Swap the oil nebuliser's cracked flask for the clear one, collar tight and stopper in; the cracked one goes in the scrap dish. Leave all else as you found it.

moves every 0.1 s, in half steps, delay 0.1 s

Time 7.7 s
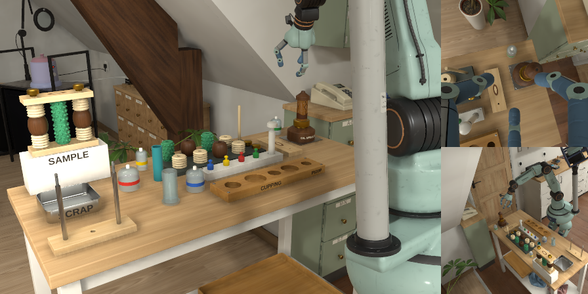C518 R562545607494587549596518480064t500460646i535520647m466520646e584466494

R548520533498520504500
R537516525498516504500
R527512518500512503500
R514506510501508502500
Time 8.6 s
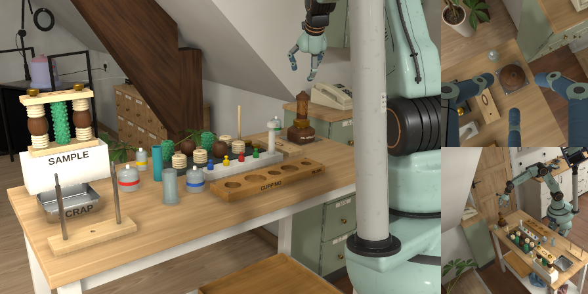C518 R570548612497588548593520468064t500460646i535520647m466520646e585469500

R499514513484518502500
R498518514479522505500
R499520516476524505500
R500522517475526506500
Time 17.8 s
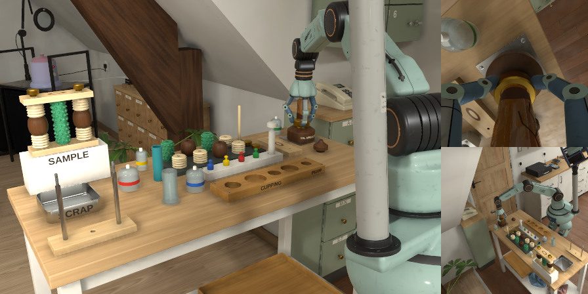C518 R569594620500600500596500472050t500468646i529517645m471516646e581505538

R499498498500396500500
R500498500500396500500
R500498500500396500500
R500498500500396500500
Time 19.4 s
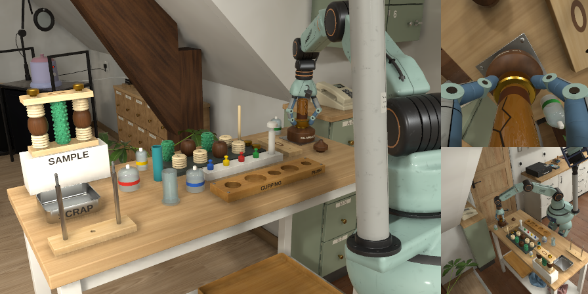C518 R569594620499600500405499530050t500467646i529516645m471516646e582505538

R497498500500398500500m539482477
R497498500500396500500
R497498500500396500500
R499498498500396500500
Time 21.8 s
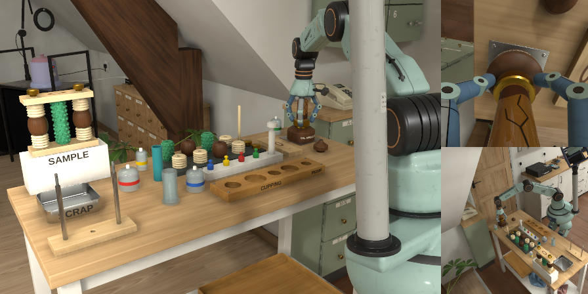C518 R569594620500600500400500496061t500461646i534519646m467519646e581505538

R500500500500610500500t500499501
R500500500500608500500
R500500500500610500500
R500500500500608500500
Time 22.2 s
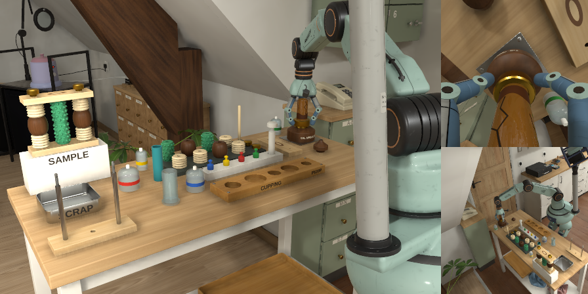C518 R569594620500600500429500571063t500460647i534519646m466520647e581505538

R500500500501610502500i501501501
R500500500501610502500
R500498500500610500500
R500500500500610500500
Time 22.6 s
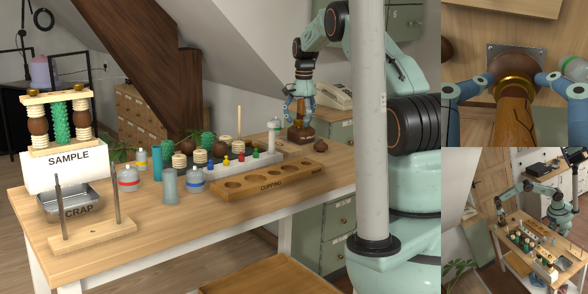C518 R569594620500600500504500600064t500460647i535520647m466520647e582505538

R500500500500610500500
R500500500500612500500
R500500500500610500500
R500500500500608500500
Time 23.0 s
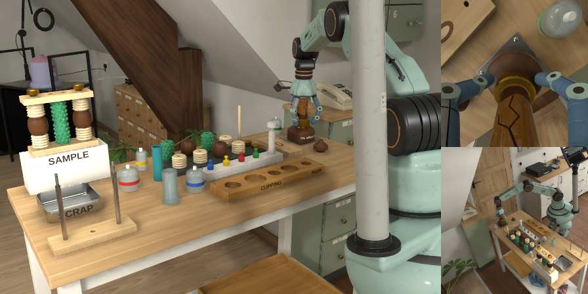C518 R569594620500600500576500565064t500460647i535520647m466520647e582505538

R500500500500610500500
R500500500500610500500
R500500500500610500500
R500500500502610499500
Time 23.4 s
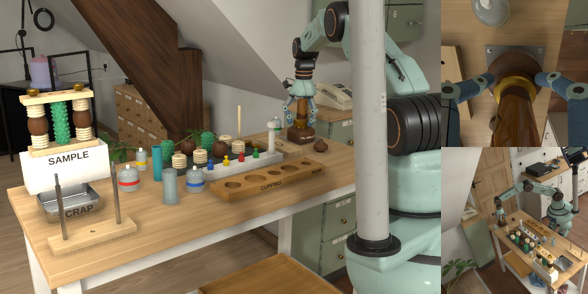C518 R569594620499600500599501488064t500460647i535520647m466520647e582505538

R500500500502612499500
R500500500500608500500
R500500500500610500500
R500500500500602500500
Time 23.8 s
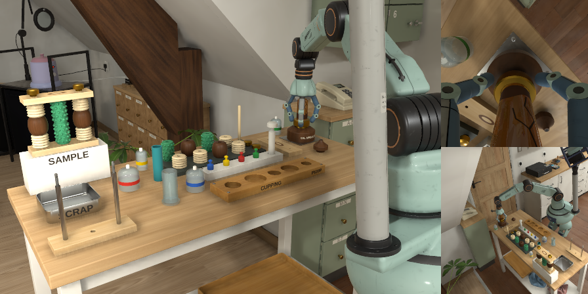C518 R569594620500600500557500418064t500460647i535520647m466520647e582505538

R499500498500562500500
R500500500500524500500
R500500500
hold
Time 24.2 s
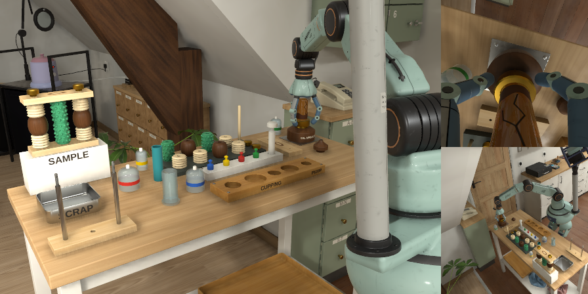C518 R569594620500600500532500405064t500460647i535520647m466520647e582505538

Rt500507500i494497500m506497500
R500500500500496500500t500504499i496497499m504497499
R500500500500490500500t500515496i482489494m518489494
R500500500500486500500t500501500i498499500m501499500
R500500500500476500500t500513497i485491495m516491495
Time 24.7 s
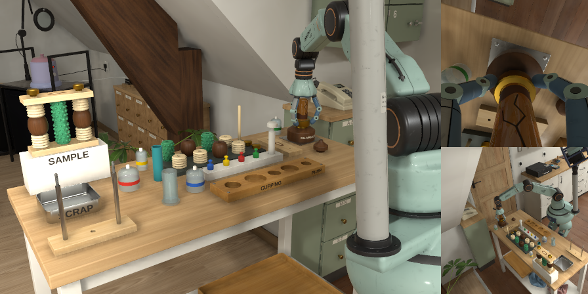C518 R569594620500600500537500407053t500466646i530517646m470517646e582505538

R500500500500444500500t500525490i470482485m530483485
R500500500500410500500t500534484i461477475m540478475
R500498500500392500500
R500498500500390500500m539477475
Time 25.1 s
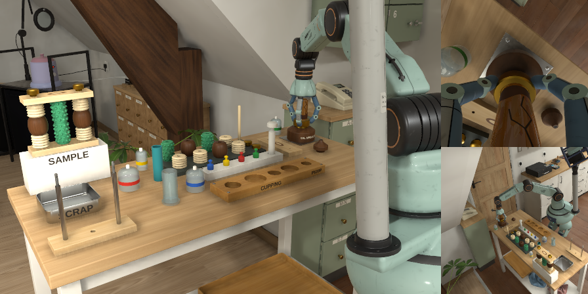C518 R569594620500600500577500436050t500467646i529517646m471517646e582505538

R500498500500390500500t500532485
R500498500500390500500
R500498500500392500500
R500498500500392500500
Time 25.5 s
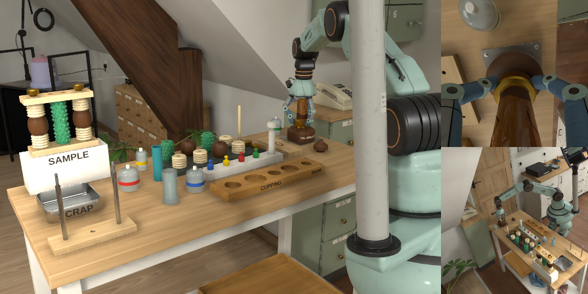C518 R569594620500600500599500514050t500467646i528517646m471517646e582505538

R500498500500390500500
R500498500500390500500
R500498500500388500500
R500498500500390500500
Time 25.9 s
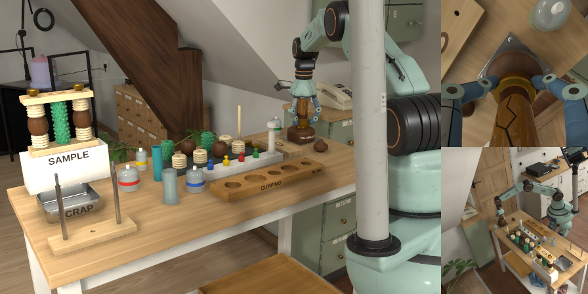C518 R569594620500600500558500582050t500467646i528517646m471517646e582505538

R500498500500390500500
R500498500499390498500
R500498500499390498500
R500498500500388500500
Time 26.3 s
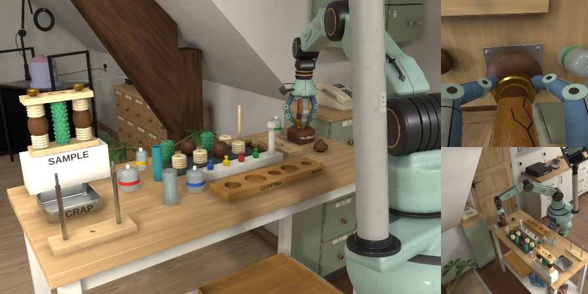C518 R569594620500600500479500598050t500467646i528517646m471517646e581505538

R500498500500390500500
R500498500500390500500i463477477
R500498500500388500500
R500498500500390500500
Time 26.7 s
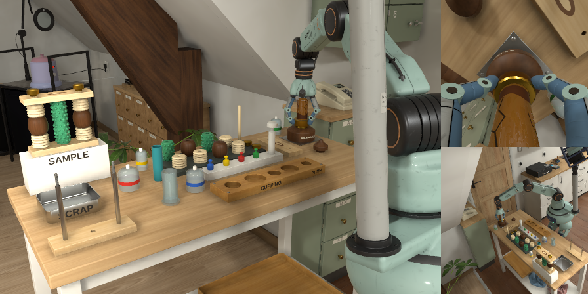C518 R569594620500600500414500551050t500467646i528517646m471517646e582504537

R500498500499390498500
R500498500499392498500
R499498498500390500500
R499498498500388500500
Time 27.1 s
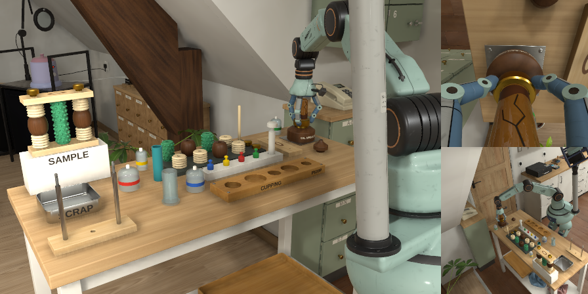C518 R569594620500600500404500471050t500467646i528517646m471517646e582505538

R500498500500390500500
R500498500500390500500
R499498498500390500500
R499498498500396500500
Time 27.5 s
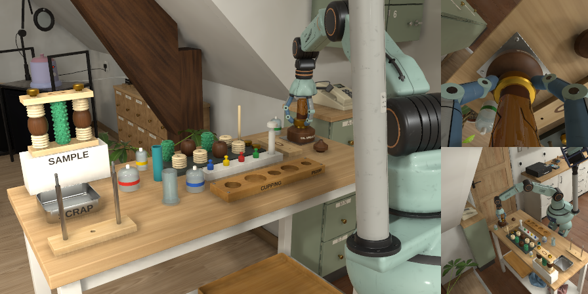C518 R569594620500600500457500410050t500467646i528517646m471517646e582505538

R499498498500434500500
R499498498500476500500
hold
hold
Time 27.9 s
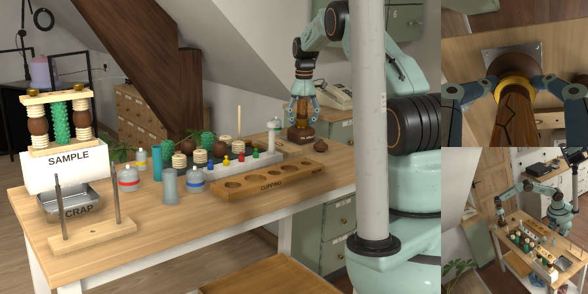C518 R569594620500600500495500400050t500467646i528517646m471517646e582505538

R500498500500506500500t500525490i471481485m531482484
R500498500500510500500t500509498i489493497m511493497
R499498498500514500500t500499500i500501500m499500500
R500500500500524500500t500497500i502502500m497501500
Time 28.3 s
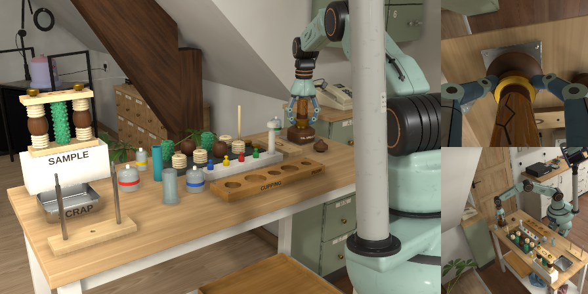C518 R569593620500600500491500400052t500466646i530517646m471518647e582505538

R500500500500558500500t500496500i503502500m496502500
R500500500500592500500
R500500500500606500500t500499500
R500500500500610500500t500499500i501501500
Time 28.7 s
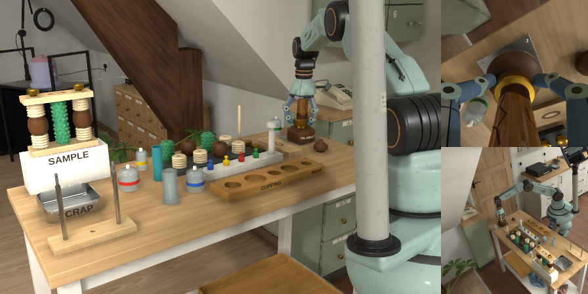C518 R569593620500600500443500418060t500462646i533519646m467519647e582505538

R500500500500610500500i501501500m499500500
R500500500500610500500t500499500
R500500500500612500500
R500500500500610500500i501500500
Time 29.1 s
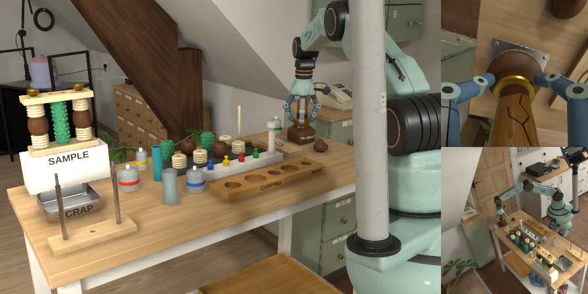C518 R569593620500600500401500486062t500461646i533520646m466519647e582504538

R500500500500608500500
R500500500500610500500
R500500500500610500500
R500500500500610500500
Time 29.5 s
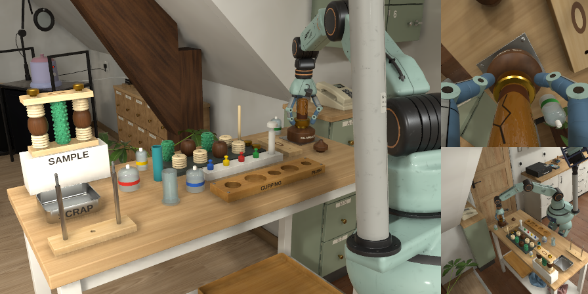C518 R569593620500600500423500564062t500461646i534519646m466519647e582505538

R500500500500608500500
R500500500500610500500
R500500500500612500500
R500500500501610502500
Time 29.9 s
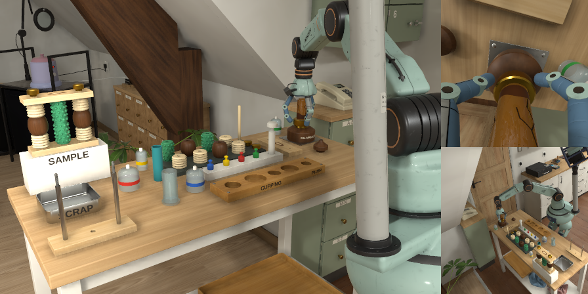C518 R569593620500600500495500600062t500461646i534519646m466519647e581505538

R500500500501608502500
R500500500500610500500
R500500500500610500500
R500500500500612500500
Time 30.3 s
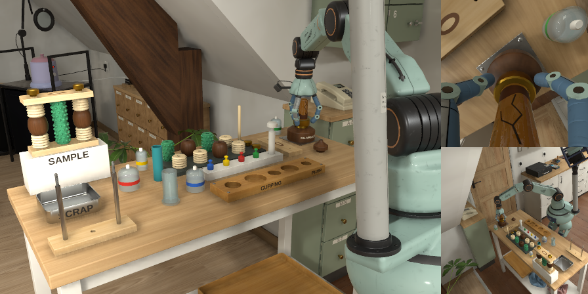C518 R569593620500600500577500564062t500461646i534519646m466519647e582505538

R500500500500610500500
R500500500500608500500
R500500500502608499500
R500500500502610499500
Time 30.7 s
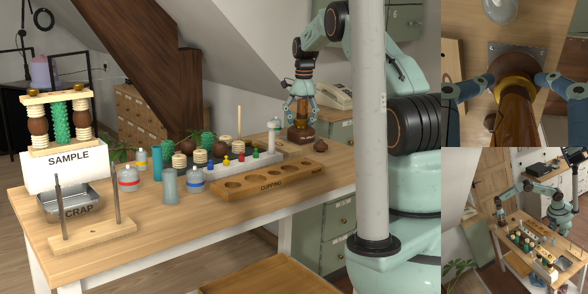C518 R569593620500600500600500497062t500461646i534519646m466519647e582505538

R500500500500610500500
R500500500500608500500
R500500500500610500500
R500500500500604500500
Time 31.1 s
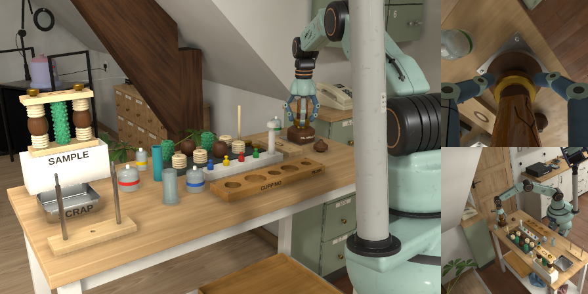C518 R569593620500600500566500425062t500461646i534519646m466519647e582505538

R500500500500566500500
hold
hold
R500500500500500500500
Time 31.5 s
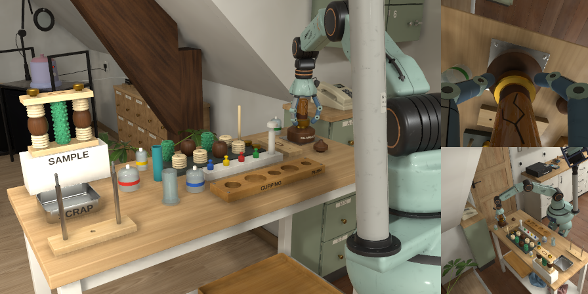C518 R569593620500600500532500405062t500461646i534519646m466519647e582505538

hold
Rt500506500i495497500m505497500
R500500500500494500500t500503499i496498499m504498499
R500500500500490500500t500513497i483490495m517490495
R500500500500486500500t500501500i499499500m501499500
R500498500500478500500t500513497i484490495m516491495
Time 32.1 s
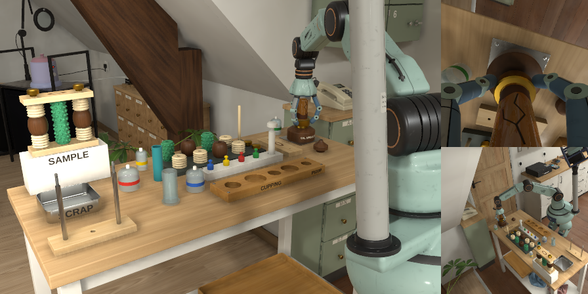C518 R569594620500600500537500407053t500465646i530517646m470516646e582505538

R500498500500444500500t500525490i470482484m531483484
R500500500500408500500t500533485i462477476m539478476
R500500500500392500500
R500498500500392500500m538479476
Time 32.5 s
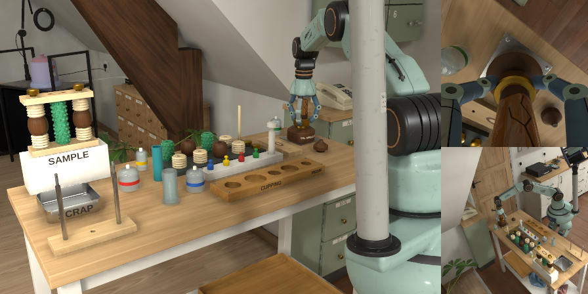C518 R569594620500600500577500436050t500467646i529518646m471516646e582505538

R500498500500390500500
R500498500500390500500
R500498500500392500500
R500498500500390500500
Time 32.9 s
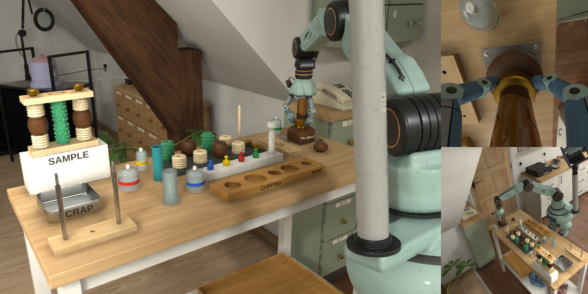C518 R569593620500600500599500513050t500467646i529518646m471516646e582504537

R500498500500390500500
R500498500500390500500
R500498500500388500500
R500498500499390498500
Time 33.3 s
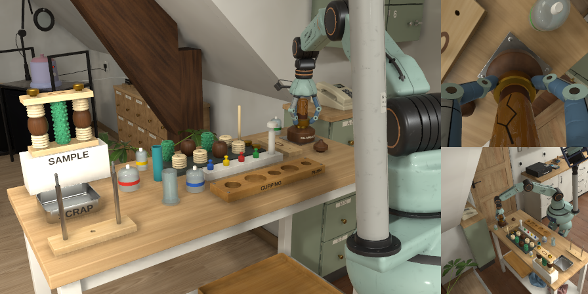C518 R569593620500600500557500582050t500467646i528518646m471516646e582504537

R500498500499390498500i464475476m538480476
R498498501498390501500
R500498500498392501500
R499498498500388500500
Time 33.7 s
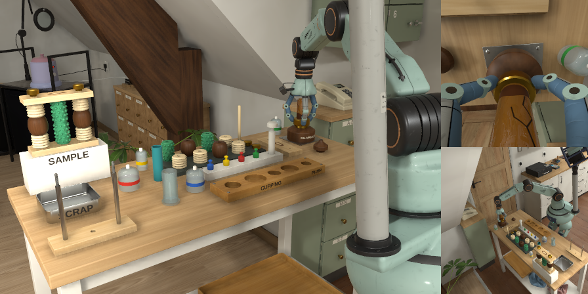C518 R569593620500600500479500598050t500467646i529517646m472516646e582505538

R497498500500388500500
R499498498500390500500
R499498498500388500500
R499498498500388500500
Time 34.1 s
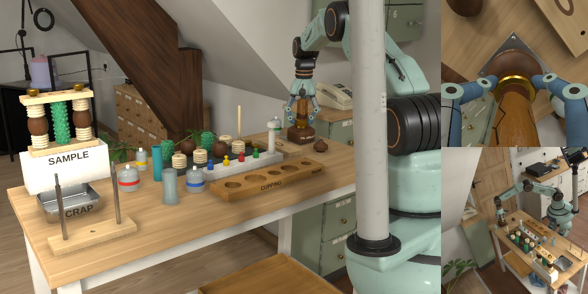C518 R569593620500600500414500551050t500467646i529517646m472516646e582505538

R499498498500390500500
R499498498500390500500
R499498498500388500500
R499498498500390500500
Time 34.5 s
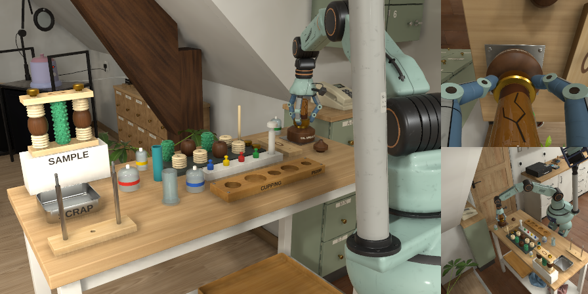C518 R569593620500600500404499471050t500467646i529517646m472516646e582505538

R499498498500390500500
R500498497500392500500
R502498499500388500500
R500498500500396500500
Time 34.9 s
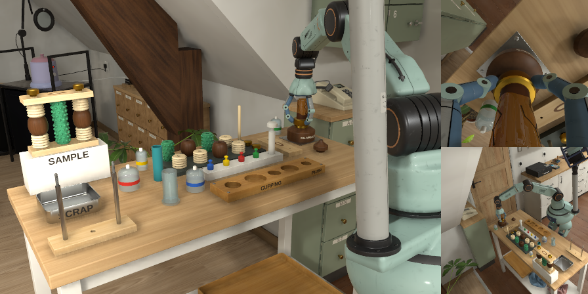C518 R569593620500600500457500410050t500467646i529517646m472516646e582505538

R500498500500436500500
hold
hold
hold
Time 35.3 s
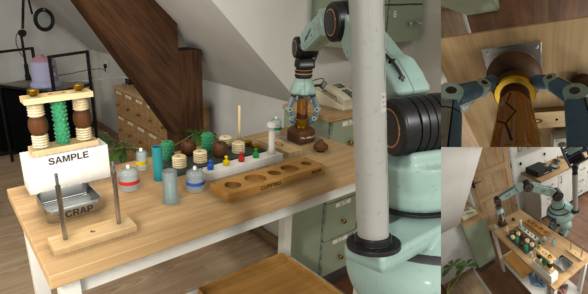C518 R569593620500600500495500400050t500467646i529517646m472516646e582505538

hold
R502498499
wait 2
R502496499500504500500t500517494i479486491m521488491
R502496499500508500500t500499500i499500500m501500500
R502498499500514500500t500498500i502501500m498501500
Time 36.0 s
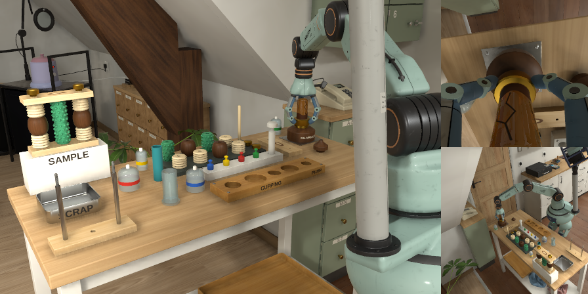C518 R569593620500600500493500400051t500466646i530517646m472517646e582504538

R500498500500524500500t500497500i503502500m497502500
R500498500500550500500
R500500500500580500500
R500500500500594500500
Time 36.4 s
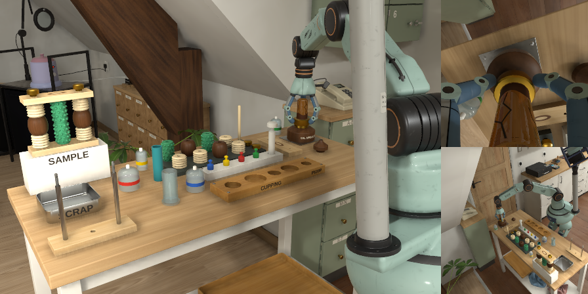C518 R569593620500600500464500407058t500463646i533519646m469519646e582504537

R500500500500596500500t500499500m498501500
R500500500500598500500i501501500
R500500500500596500500
R500500500500594500500t500499500
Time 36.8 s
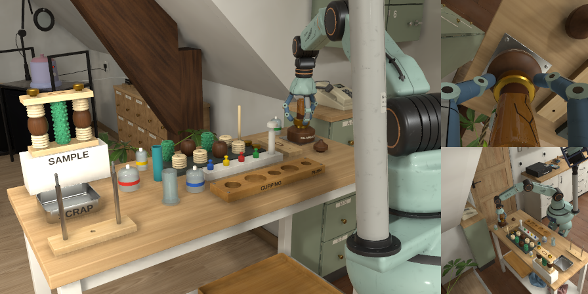C518 R569593620500600500411500454061t500462646i533519646m467520646e582504537

R500500500500596500500t500499501
R500502500500596500500
R500502500500588500500m499500500
R500500500500556500500
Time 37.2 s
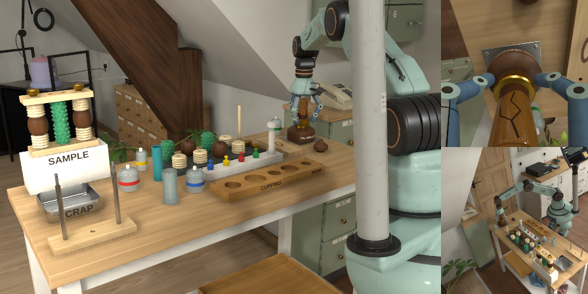C518 R569593620500600500405500531062t500461647i534520646m467520646e582504537

R500500500500520500500
hold
R500500500
Rt500506500i496497501m504497501
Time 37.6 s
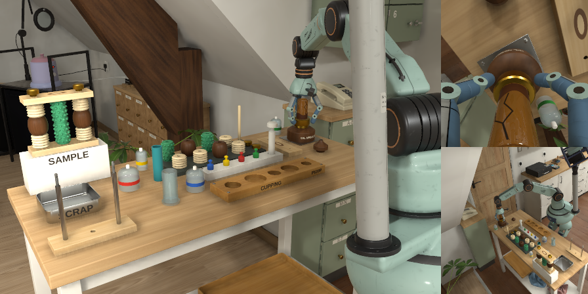C518 R569593620500600500408500539062t500461647i534520646m466520646e582504537

R500498500500496500500t500504499i497498500m503498500
R500496500500490500500t500514496i483490495m517490495
R500496500500486500500t500501500i496498500m505498500
R500496500500478500500t500507499i491495498m509495498
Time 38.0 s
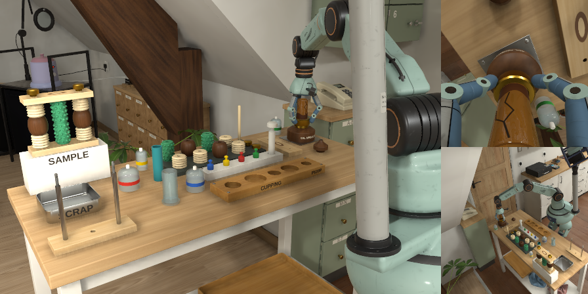C518 R569593620500600500406500533053t500465646i530517646m470517646e582504537

R500494500500450500500t500520493i476486489m525487489
R500494500500420500500t500532485i463478477m538479477
R500494500500406500500t500533484i461477475m540478475
R500494500500404500500t500531485
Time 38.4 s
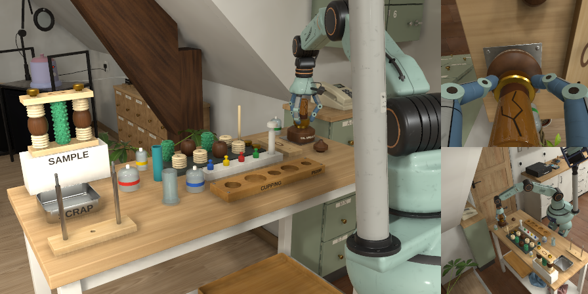C518 R569592620500600500402500482050t500467646i529516646m471516646e582504537

R500494500500404500500
R500494500500402500500m539479475
R500494500500402500500
R499494498500402500500
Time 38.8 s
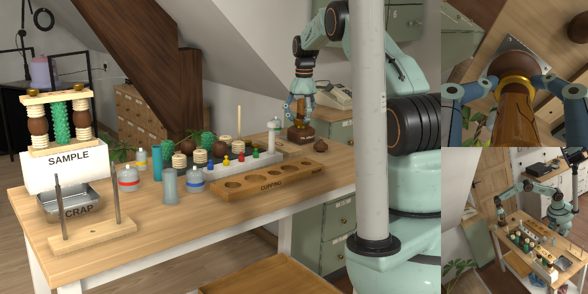C518 R569592620500600499438499421050t500468646i529517646m471516646e582505538

R499494498500404500500
R499494498500412500500
R499496498500444500500
R500500500500480500500
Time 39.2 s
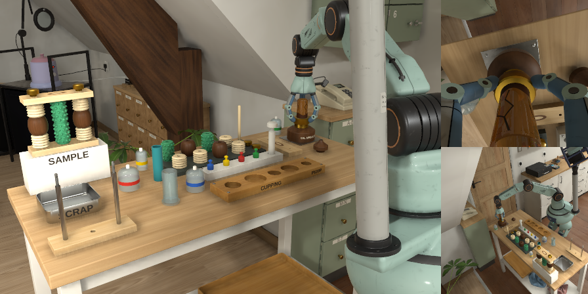C518 R569591620500600500493500400050t500468645i529516646m471517646e582504537

hold
hold
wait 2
R500502500
hold
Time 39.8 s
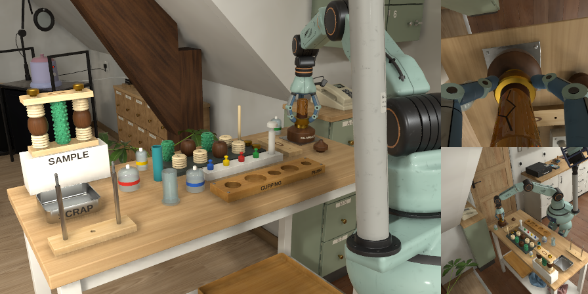C518 R569592620500600500495500400050t500468645i529516646m471517646e582504537

hold
hold
R499478498
R499454498
R502432499
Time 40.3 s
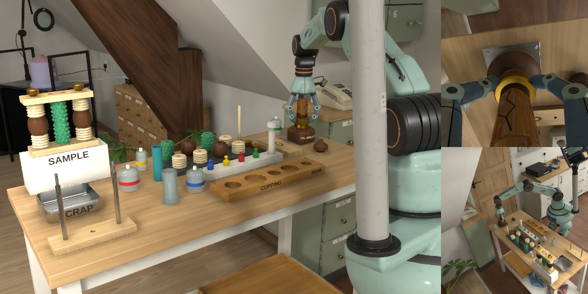C518 R569589620500600500495500400050t500468645i529516646m471517646e582503536

R502416499t500530486i461479475
R505404497500502500500
R512406489500506500500
R537444466500516500500
